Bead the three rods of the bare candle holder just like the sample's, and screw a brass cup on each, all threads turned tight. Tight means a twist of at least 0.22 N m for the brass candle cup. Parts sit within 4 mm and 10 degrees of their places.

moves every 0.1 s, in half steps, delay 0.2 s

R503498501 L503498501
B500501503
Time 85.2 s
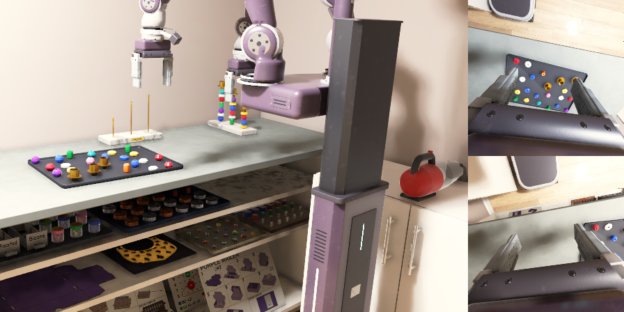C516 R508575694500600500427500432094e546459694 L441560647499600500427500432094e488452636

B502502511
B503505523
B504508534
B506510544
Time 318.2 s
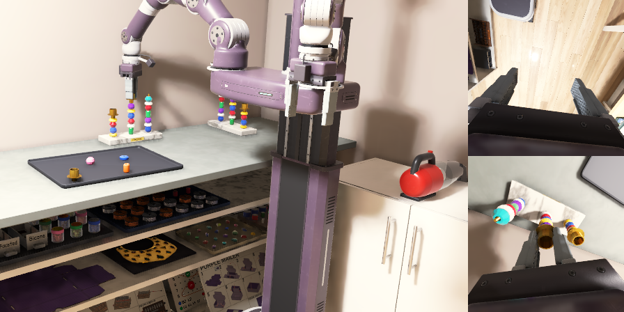C516 R404592777500600500458500409027e444491742 L543560548500600499569500427094e554453595

R501498502502598499500
R501498502502600499500
R501498502502598499500
R501498502502598499500
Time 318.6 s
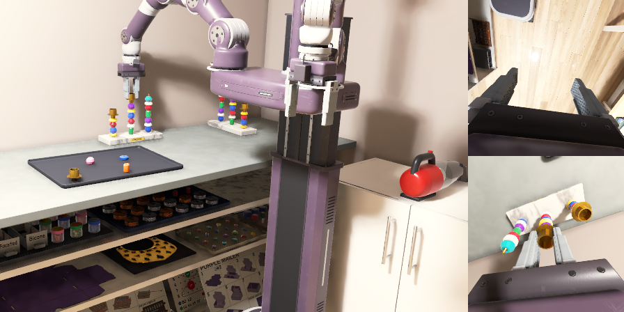C516 R404592777500600500407500464027e444491742 L543560548500600499569500427094e554453595

R501498502502598499500
R503498501502598499500e496494501 Le500502500
R503498501502598499500
R503498501502598499500
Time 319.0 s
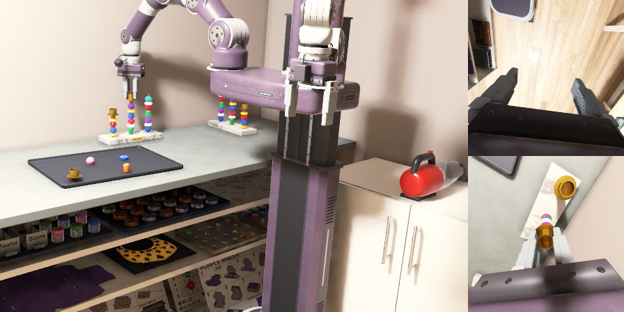C516 R404592777500600500407500538027e444491742 L543560548500600499569500427094e554453595

R503498501502598499500
R503498501500592500500
R503498501500556500500
R503498501500520500500
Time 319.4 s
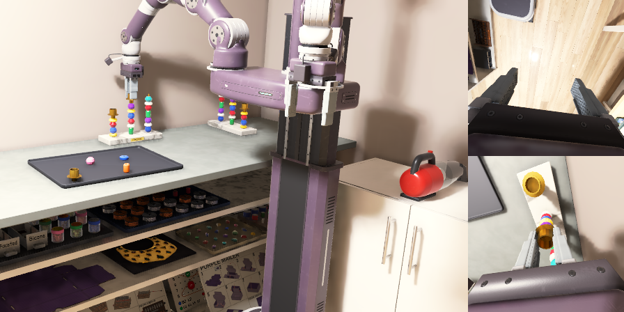C516 R404592777500600500458500591027e444490742 L543560548500600499569500427094e554453596

hold
hold
R503498501500500500510
hold
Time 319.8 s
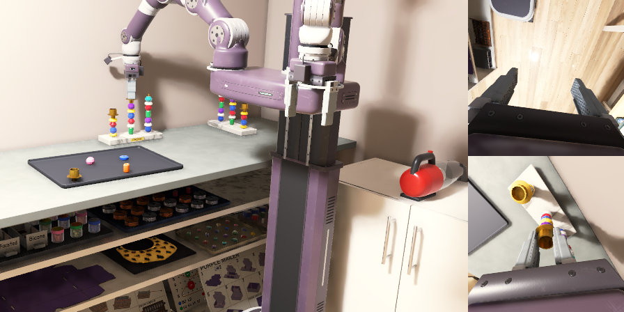C516 R404592777500600500474500597027e444490742 L543560548500600499569500427094e554453596

hold
hold
R501498497500492500500
R501498497500456500500
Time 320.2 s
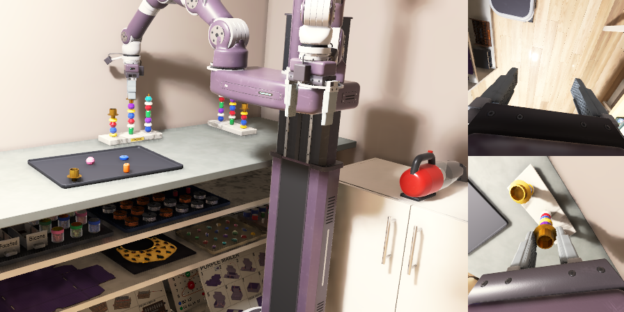C516 R404592778500600500474500597037e444490742 L543560548500600499569499427094e554453596

R502496499500420500500
R502496499500404500500
R502498499500402500500
R502498499500402500500
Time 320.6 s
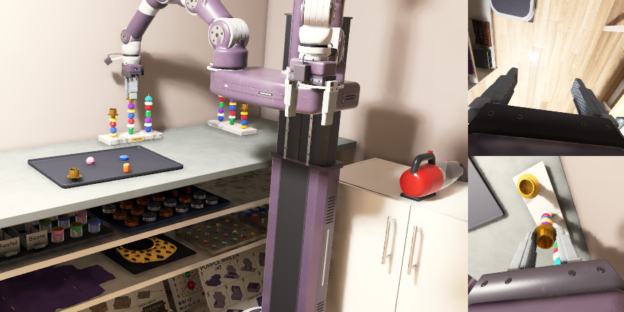C516 R404592778500600500437500578037e444490742 L543560548500600499569499427094e554453596

R502498499498402501500
R501498497498400501500
R503498497500402500500
R504498499500402500500
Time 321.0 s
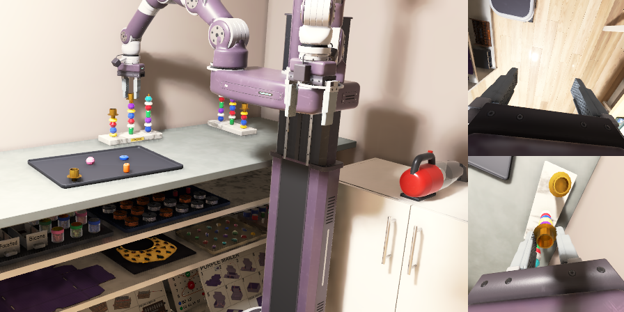C516 R403592778500600500401500513037e444491742 L543560548500600499569499427094e554453596

R502498499500402500500
R502498499500402500500
R502498499498404501500
R502498499498402501500
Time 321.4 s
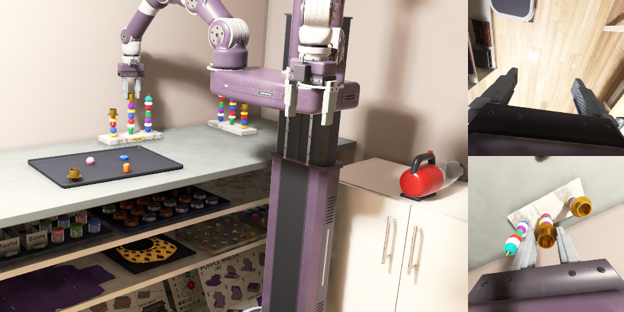C516 R404592777500600500420500440037e444490742 L543560548500600499569499427094e554453596

R502498499500402500500
R502496499500402500500
R502496499500402500500
R502498499500402500500
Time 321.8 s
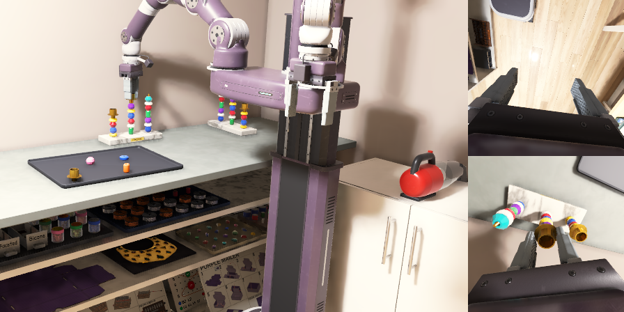C516 R404592777500600500483500401037e444491742 L543560548500600499569499427094e554453596

R501498497500402500500
R501498497499402503500
R502498499499402503500
R504498499500402500500
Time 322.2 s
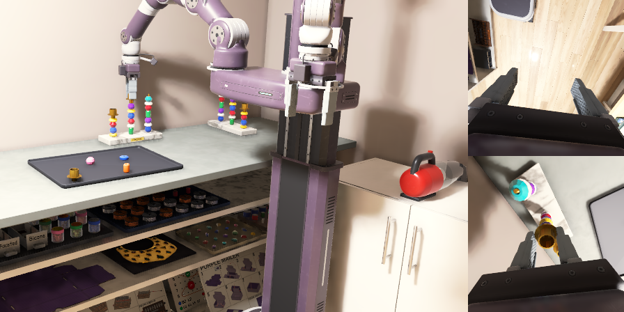C516 R403592777500600500556500417037e444491742 L543560548500600499569499427094e554453596

R504498499500410500500
R502498499500444500500
R502498499500482500500
hold
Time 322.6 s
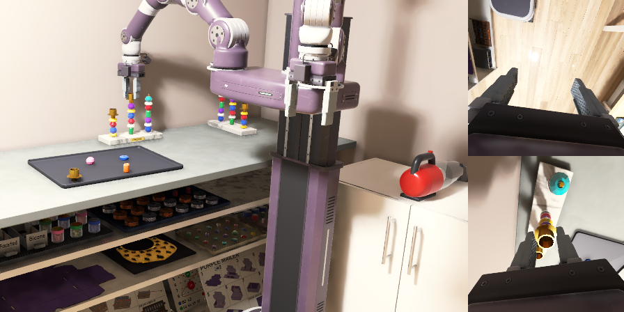C516 R404592777500600499596500471037e444491742 L543560548500600499569499427094e554453596

hold
R502496499501500502463
hold
R502498499
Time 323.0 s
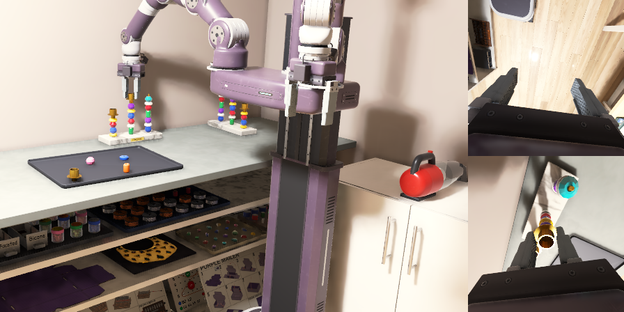C516 R404592777500600500597500475032e444490742 L543560548500600499569499427094e554453596

hold
R502498499500508500500
R502498499500544500500
R502498499500580500500
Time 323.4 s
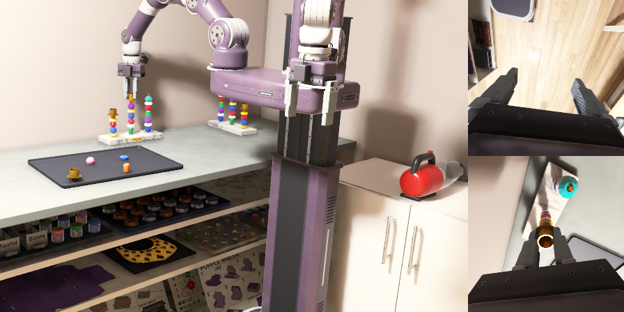C516 R404592777499600500596500473027e444490742 L543560548500600499569500427094e554453596

R500498500501594497500
R500498500501598497500
R500498500500598500500
R500498500500600500500
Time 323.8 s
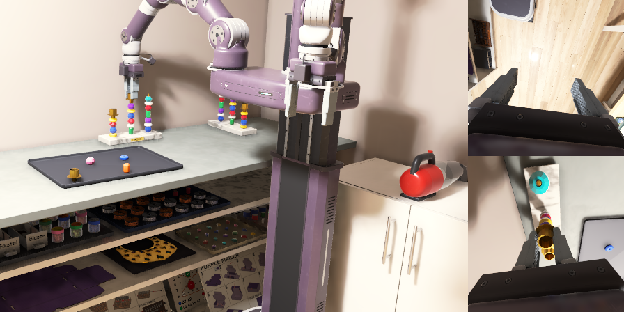C516 R404592777500600500558500418027e444491742 L543560548500600499569500427094e554453596

R500498500500598500500
R500498500500598500500
R500498500500598500500
R500498500502598499500
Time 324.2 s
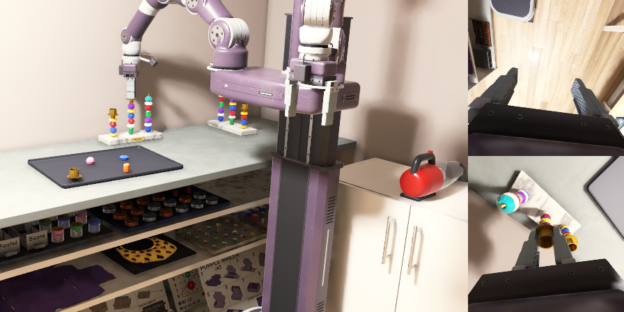C516 R404592777500600500485500401027e444491742 L543560548500600499569500427094e554453596

R500498500502598499500
R500498500502598499500
R501498502502598499500
R501498502502600499500
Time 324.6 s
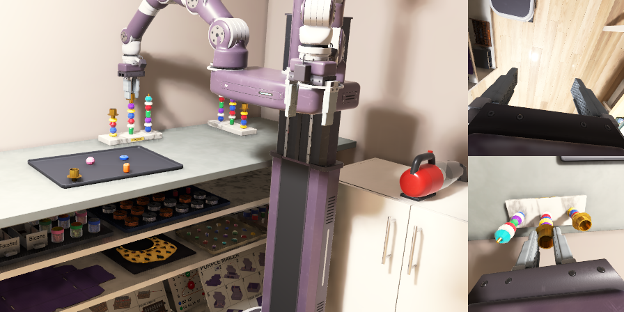C516 R404592777500600500421500438027e444491742 L543560548500600499569500427094e554453596

R501498502502598499500
R501498502502598499500
R501498502502598499500
R503498501502598499500
